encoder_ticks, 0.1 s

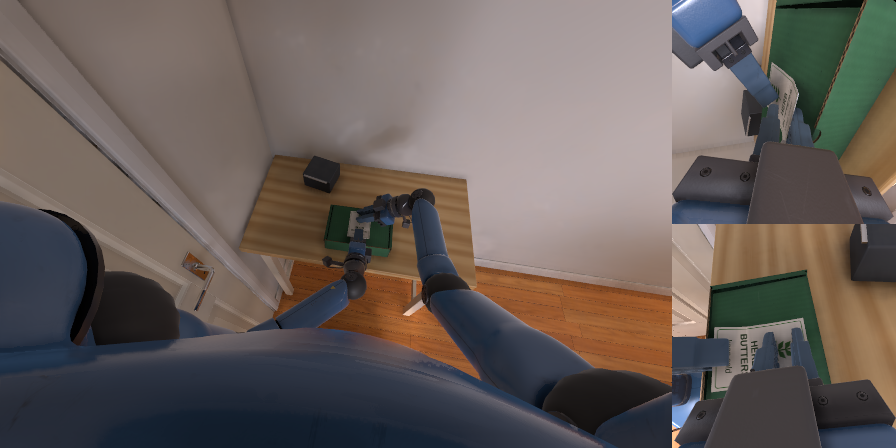R joints -6 26 54 52 -79 -96, 575 13 92, 0 77 -63, 100 3 4, 19. L joints -44 -7 88 -64 -47 -12, 499 11 91, 91 3 -41, -41 -2 -91, 14. Torso joints 817. Base. Camera 93 13 876, 48 9 -87, 19 -98 0
1975,2345,2667,2636,1146,952,19,1545,1972,3053,1318,1515,1915,14,817,0,0,2048

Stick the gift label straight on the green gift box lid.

1974,2345,2657,2629,1153,948,19,1545,1971,3054,1328,1514,1907,15,816,0,0,2048
